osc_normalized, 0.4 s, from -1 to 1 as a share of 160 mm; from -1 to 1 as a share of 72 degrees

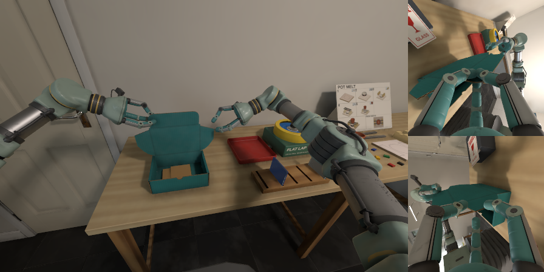R 655 -170 188, 7 88 -47, -50 -38 -78, 35, tips 0 -26 147, 22 13 147, -22 13 147. L 639 83 248, 22 -86 -46, 18 -43 88, 1, tips 0 8 147, 5 -3 146, -10 -4 147. Camera 115 -16 481, 84 -15 -52, -18 -98 0

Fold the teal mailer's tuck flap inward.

[-0.002, 0.003, 0.000, 0.000, 0.000, 0.000, 0.50, 0.000, 0.000, 0.000, 0.000, 0.000, 0.000, 0.000, 0.000, 0.000, -0.105, 0.002, -0.076, 0.077, -0.378, -0.040, 1.00, 0.000, 0.000, 0.000, 0.000, 0.000, 0.000, 0.000, 0.000, 0.000]
